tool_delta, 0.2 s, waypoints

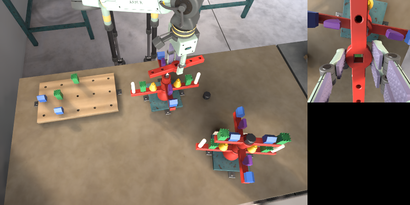R 91 560 430, 1 100 -1, -35 1 94, 37. Camera 776, 2 89 46, 100 -2 0

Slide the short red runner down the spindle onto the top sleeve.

R526510507499501519464
